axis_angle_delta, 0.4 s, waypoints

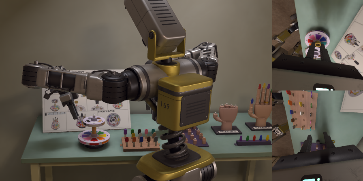R 340 -180 152, 0 0 -100, 98 -18 0, 40. L 464 157 150, -18 -28 -94, 84 -54 0, 19. Base. Camera -931 851 774, 76 -57 -31, -59 -81 3

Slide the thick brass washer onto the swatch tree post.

right position: 0.0 0.0 0.0
left position: -3.3 -6.4 4.5; rotation: -0.52 0.82 -0.23 0.2; gripper: 1.3
base: 0.0 0.0 0.0
